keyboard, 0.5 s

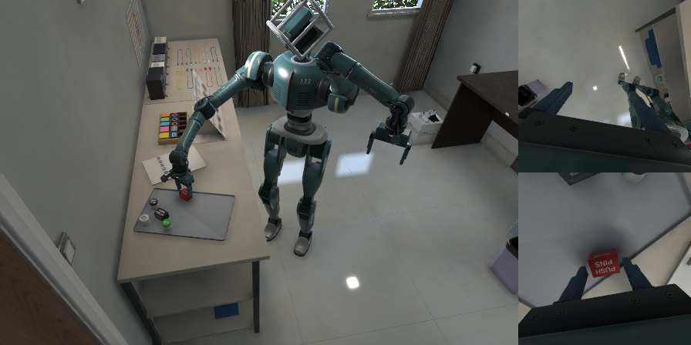R -360 1131 1091, -1 100 0, -81 -1 59, 64. L 465 768 919, 0 100 0, -87 0 49, 110. Base. Camera 1984, 0 68 73, 100 0 0

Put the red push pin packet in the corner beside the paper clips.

R> f4 x40
